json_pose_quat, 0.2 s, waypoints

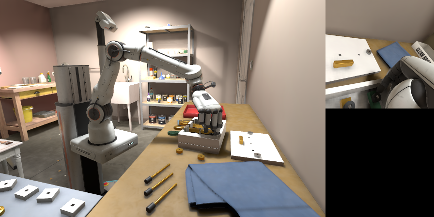R 674 139 71, 0 0 -100, 81 -59 0, 27, tips 21 33 176, 22 100 178, 9 62 106, -14 57 94, -31 55 84. Base. Camera 931 -649 385, -54 81 -24, 84 55 -2
{"arm": {"position": [0.674, 0.139, 0.071], "rotation": [0.001, -0.892, -0.452, 0.000], "gripper": 0.027, "thumb": [0.021, 0.033, 0.176], "index": [0.022, 0.100, 0.178], "middle": [0.009, 0.062, 0.106], "ring": [-0.014, 0.057, 0.094], "little": [-0.031, 0.055, 0.084]}, "base": [0.000, 0.000, 0.000]}

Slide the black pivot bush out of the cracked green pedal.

{"arm": {"position": [0.678, 0.137, 0.072], "gripper": 0.022, "thumb": [0.021, 0.037, 0.176], "index": [0.021, 0.096, 0.178], "ring": [-0.015, 0.057, 0.094], "little": [-0.030, 0.055, 0.084]}}
